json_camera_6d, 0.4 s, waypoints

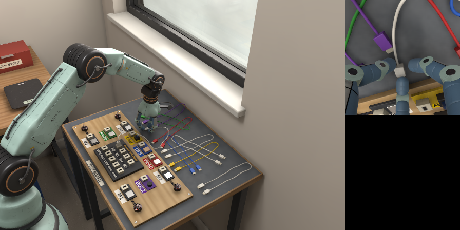R -110 56 1427, -12 79 60, -36 52 -77, 21, tips 0 -18 147, 15 9 146, -17 10 147. Base. Camera 934, 0 -79 -61
{"arm": {"position": [-0.110, 0.056, 1.427], "rotation": [0.924, 0.310, -0.225, -0.363, 0.523, -0.771], "gripper": 0.021, "thumb": [0.000, -0.018, 0.147], "index": [0.015, 0.009, 0.146], "middle": [-0.017, 0.010, 0.147]}, "base": [0.000, 0.000, 0.000]}

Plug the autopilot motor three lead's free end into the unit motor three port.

{"arm": {"position": [-0.113, 0.048, 1.423], "rotation": [0.935, 0.289, -0.206, -0.335, 0.530, -0.779], "gripper": 0.021, "thumb": [0.000, -0.019, 0.147], "index": [0.016, 0.009, 0.146], "middle": [-0.015, 0.009, 0.146]}, "base": [0.001, 0.000, 0.000]}
